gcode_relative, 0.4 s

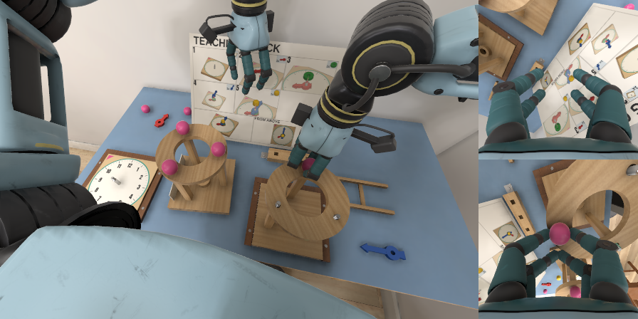R 345 -22 200, 1 8 -100, -100 7 0, 22, tips 18 -17 131, 19 21 131, -19 5 127, -19 -5 127. L 484 149 250, 1 -1 -100, 69 72 0, 42, tips 19 29 131, 19 -29 131, -19 -29 131, -19 29 131. Head 21 58. Camera 118 25 517, 49 19 -85, 36 -93 0

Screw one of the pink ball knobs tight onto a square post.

T1 G91 G1 X3.6 Y-0.6 Z0.1 A0.0 B0.1 C-10.0 S7.0
